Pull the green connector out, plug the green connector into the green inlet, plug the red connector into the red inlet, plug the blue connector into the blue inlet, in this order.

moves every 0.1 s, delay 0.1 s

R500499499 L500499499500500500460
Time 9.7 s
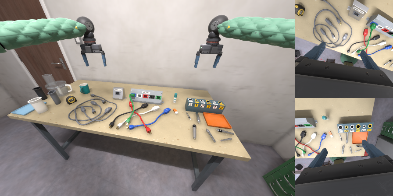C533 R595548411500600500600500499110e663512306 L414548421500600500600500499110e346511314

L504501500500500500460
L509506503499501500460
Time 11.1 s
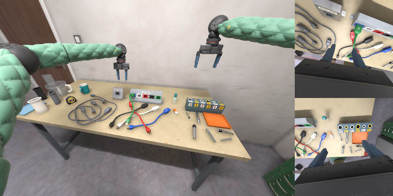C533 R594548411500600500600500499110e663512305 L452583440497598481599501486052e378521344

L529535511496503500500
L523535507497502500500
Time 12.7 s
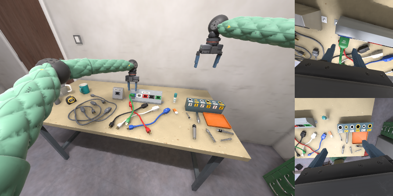C533 R594548411500600500600500499110e663512305 L467609444495597475598500481052e395536355

L499498498
hold
L499499499
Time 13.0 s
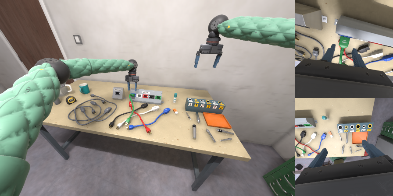C533 R594548411500600500600500499110e663512305 L467609444495597475598500481052e395536355

L499504498
L498509496
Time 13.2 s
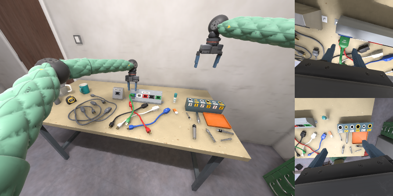C533 R594548411500600500600500499110e663512305 L467609444495597475598500481052e395536355

L498515494
L498517494
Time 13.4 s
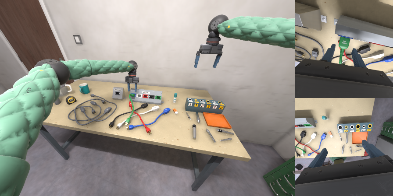C533 R594548411500600500600500499110e663512305 L467612443495597475598500481052e395537355

L498517495
L498514495
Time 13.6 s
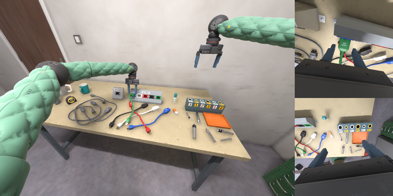C533 R594548411500600500600500499110e663512305 L467617442495597475598500481052e393540355

L498510496
L498508496
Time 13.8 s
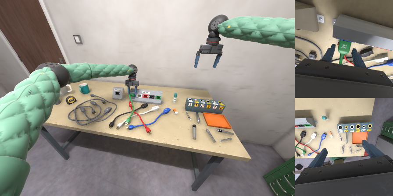C533 R594548411500600500600500499110e663512305 L467619441495597475598500481052e393541355

L499504498
L499501499
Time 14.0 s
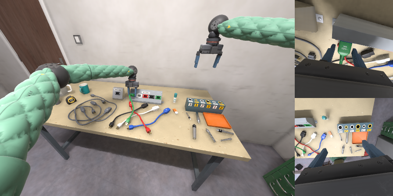C533 R594548411500600500600500499110e663512305 L466621441495597475598500481052e392542355

hold
hold
L499498499500500500460
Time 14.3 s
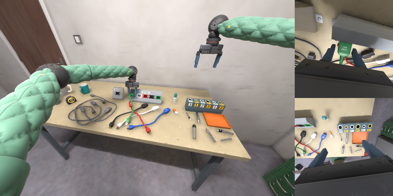C533 R594548411500600500600500499110e663512305 L466621441495597475598500481052e392542355

L499498499500500500460
L499498499500500500460
L499499499500500500460
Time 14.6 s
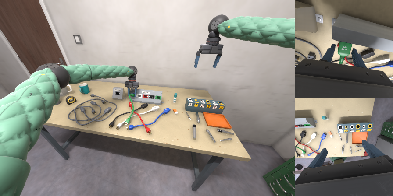C533 R594548411500600500600500499110e663512305 L466621441495597475598500481044e393542355

L499499499500500500490
L499499499500500500490
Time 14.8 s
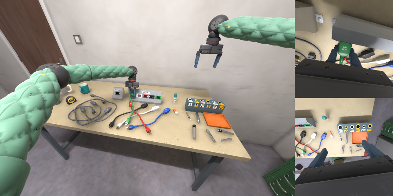C533 R594548411500600500600500499110e663512305 L466621441495597475598500481034e393542355

L499499499500500500490
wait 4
L498496495
L498494490
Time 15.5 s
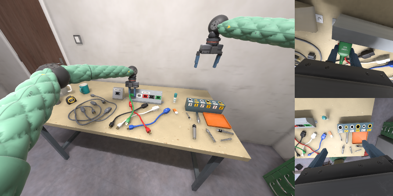C533 R594548411500600500600500499110e663512305 L466621441495597475598500481034e392542355

L496490484e499496499
L497486478
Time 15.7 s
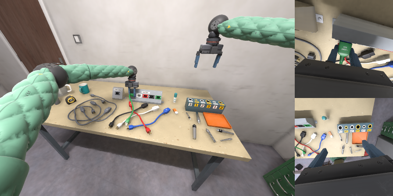C533 R594548410500600500600500499110e663511304 L466620438495597476598500481034e390540353

L502483473
L511486475
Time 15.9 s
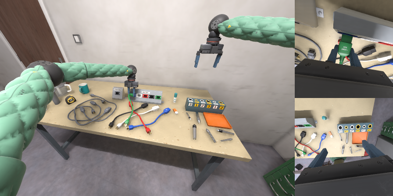C533 R594547410500600500600500499110e663512304 L466617433495597476598500481034e387537352

L523492483
L534497490
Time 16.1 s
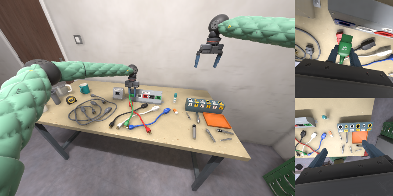C533 R594547411500600500600500499110e664512306 L471615430495597475598500481034e388537353

L542498491
R499499499 L545497488e534503513
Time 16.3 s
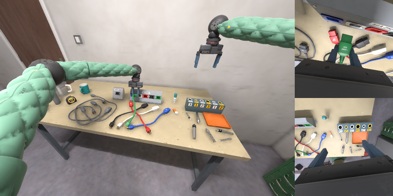C533 R594548411500600500600500499110e663512305 L478615429495597475598500481034e391537354

L549495486e538502513
L549494486e538504512
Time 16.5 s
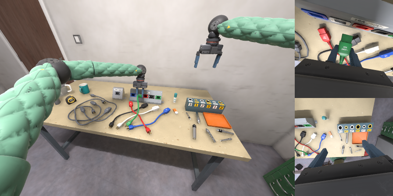C533 R594548410500600500600500499110e663512305 L488615426495597475598500481034e396536355

L546495487e538507512
R498498500 L542497489e537508511
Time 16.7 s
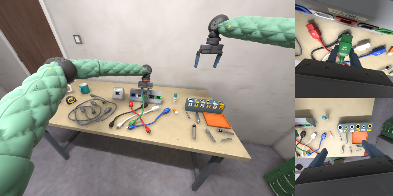C533 R594548410500600500600500499110e663512305 L499614424495597475598500481034e402535358

L537498490e535506509
L533498491
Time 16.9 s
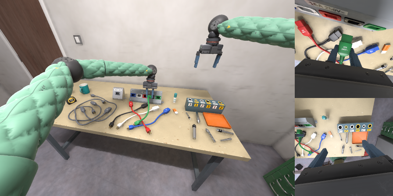C533 R594548411500600500600500499110e663512305 L508614422495597475598500481034e409536360

L529498493
L525499496
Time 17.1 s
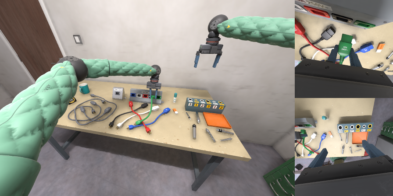C533 R594548411500600500600500499110e662512305 L515614420495597475598500481034e414535360

L519502501
L513505505
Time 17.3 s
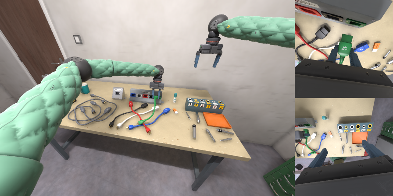C533 R594547411500600500600500499110e662512305 L520614420495597475598500481034e419536361

L506505507
L502504506
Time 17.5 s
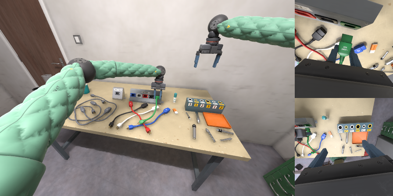C533 R594548411500600500600500499110e662511305 L522616422495597474598500481034e423538362

L500501504
L500500502
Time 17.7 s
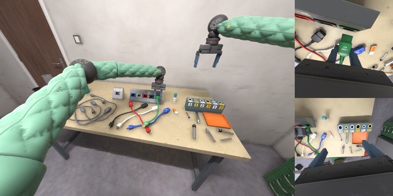C533 R594548411500600500600500499110e662511305 L523617423495597475598500481034e424539363

R499498498
hold
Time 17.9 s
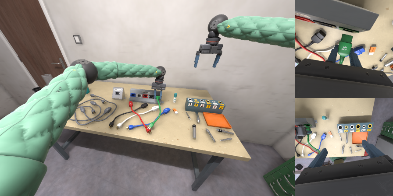C533 R594547411500600500600500499110e662511305 L523617423495597475598500481034e424539363

hold
hold
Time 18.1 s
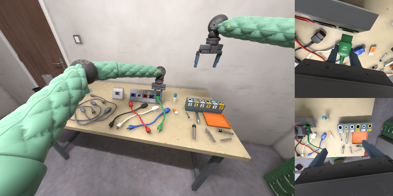C533 R594547411500600500600500499110e662512305 L523617423495597475598500481034e424539363

hold
hold
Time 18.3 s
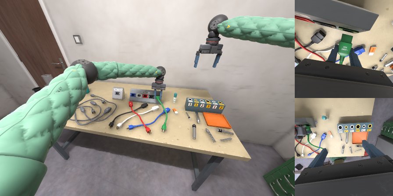C533 R594548411500600500600500499110e662512305 L523617423495597475598500481034e424539363

hold
R499498498
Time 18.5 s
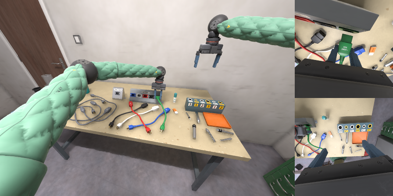C533 R594548411500600500600500499110e662512305 L523617423495597475598500481034e424539363

hold
hold
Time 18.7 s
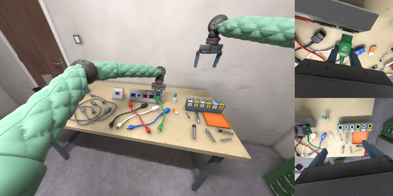C533 R594548410500600500600500499110e662512305 L523617423495597475598500481034e424539363

hold
L499499501499500500500
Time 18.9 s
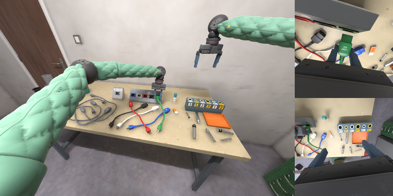C533 R594548410500600500600500499110e662512305 L523617423495597475598500481034e424539363

L499500503
L500501503499499500500
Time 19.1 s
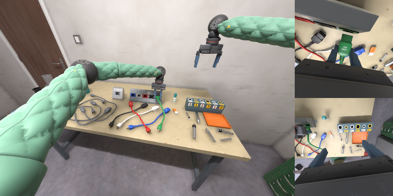C533 R594547410500600500600500499110e662512305 L523617424495596474598500481034e425539363

L500501503
L500501503
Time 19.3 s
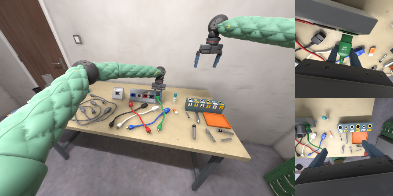C533 R594548410500600500600500499110e662512305 L523618425495596474598500482034e426540363

L500500504
hold
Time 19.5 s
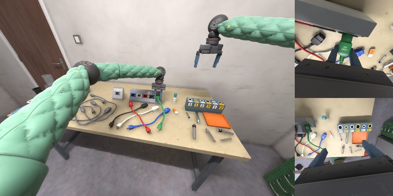C533 R594548410500600500600500499110e662512305 L523618426495596474598500482034e427541363

L499499500
hold
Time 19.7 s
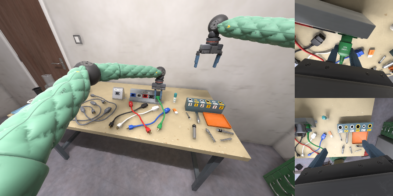C533 R594548410500600500600500499110e662512305 L523619426495596474598500482034e427541363

hold
hold
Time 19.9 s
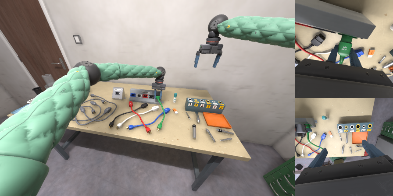C533 R594548410500600500600500499110e662512305 L523619426495596474598500482034e427541363

L499499501
L500500503
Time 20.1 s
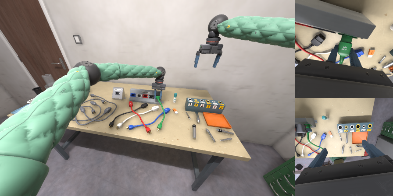C533 R594547410500600500600500499110e662512305 L523619427495596474598500482034e427541363

L500502504501500500500
L500502505
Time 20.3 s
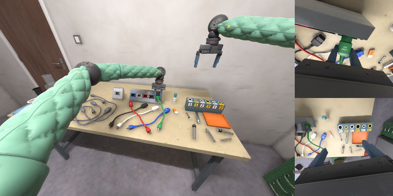C533 R594547410500600500600500499110e662512305 L523619427495596473598500482034e428541364

L500503506501500499500
L500503506501500499500
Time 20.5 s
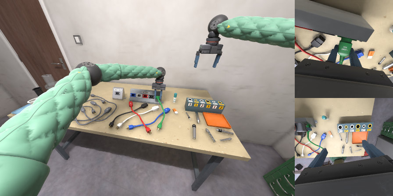C533 R594548411500600500600500499110e662512306 L524620429495596474598500481034e429542364

L500503506
L501503507
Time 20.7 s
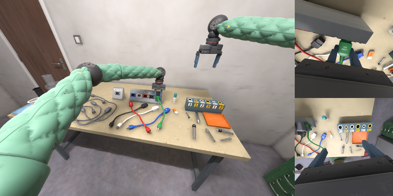C533 R594547411500600500600500499110e662512306 L524620430495596474598500481034e430543365

L501504507
L500503506
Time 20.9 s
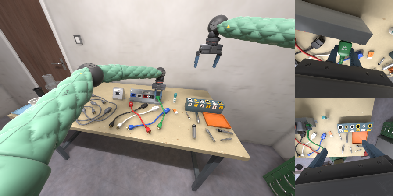C533 R594547411500600500600500499110e662512307 L524621431495596474598500481034e431544365

L499500501
L498497498501500500500e505501500
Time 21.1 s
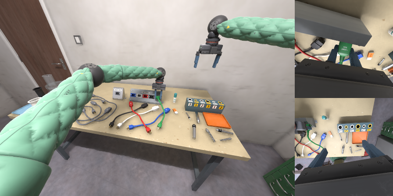C533 R594548411500600500600500499110e662512306 L524621430495596474598500481034e430543365

L498497497500500500500e506502500
Le508505501
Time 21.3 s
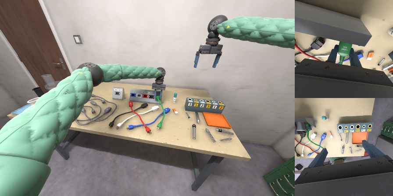C533 R594548411500600500600500499110e662512305 L524621430495596474598500481034e430542364

hold
hold
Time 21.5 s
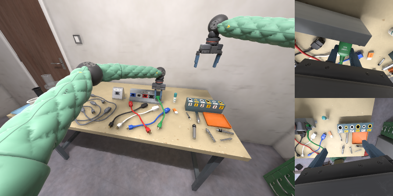C533 R594547410500600500600500499110e662511305 L524620429495597474598500481034e429541363

L499497498
hold
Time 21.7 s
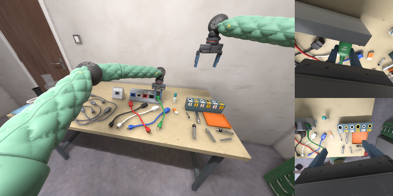C533 R594547410500600500600500499110e662511305 L524620429495597474598500481034e429541363

hold
R499498499
L498497498500500500518
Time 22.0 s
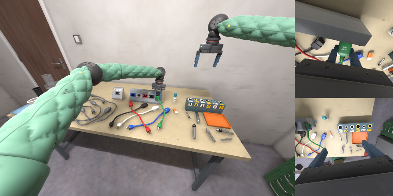C533 R594547410500600500600500499110e662511305 L524620429495597474598500481034e429542363

hold
hold
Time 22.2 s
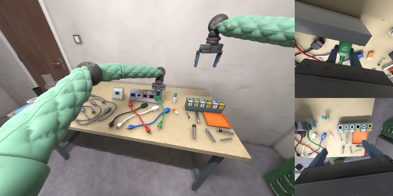C533 R594547410500600500600500499110e662511305 L524620429495597475598500481034e429541363

hold
hold
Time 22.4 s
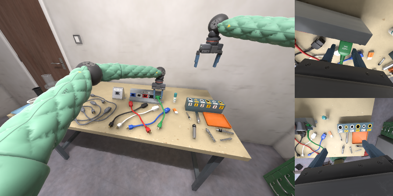C533 R594547410500600500600500499110e662511305 L524620429495597475598500481052e429541364

L500495500
L500489501
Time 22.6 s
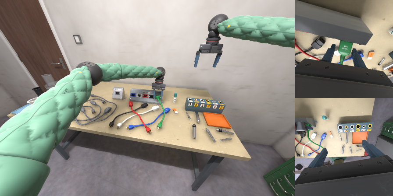C533 R594547411500600500600500499110e662511305 L524620429495597474598500481052e429541364

L500480503
L499474505500499500500
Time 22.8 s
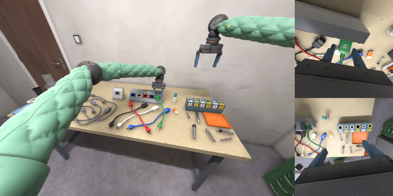C533 R594547410500600500600500499110e662511305 L524616430495597474598500481052e430540363

L491470503502498500500
L480472501505496500500
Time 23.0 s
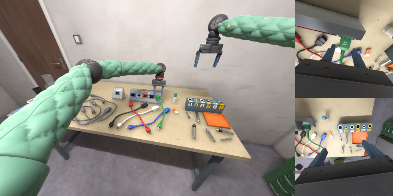C533 R594547410500600500600500499110e662511305 L524611431495597475598500482052e430538363

L467482496508494500500
L456497489510492500500e457489492
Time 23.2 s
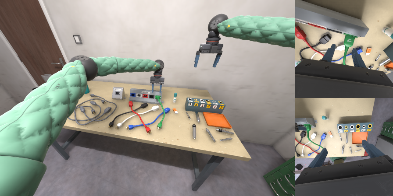C533 R594547410500600500600500499110e662511305 L516606431496598481599501487052e420533361

R498498499 L451505486511491500500e450491488
L452507486511491500500e453494487
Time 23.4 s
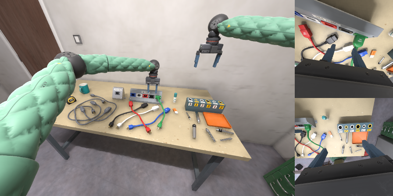C533 R594547410500600500600500499110e662511305 L506607428497599489600502493052e408529358

L452508486511492500500e454498486
R500499499 L452509485511492500500e456497484
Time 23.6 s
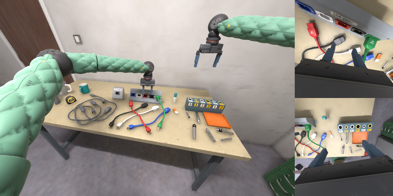C533 R594547411500600500600500499110e663511305 L499609426497600495600503498052e402528356

L451509485511491500500
L452508485510491500500
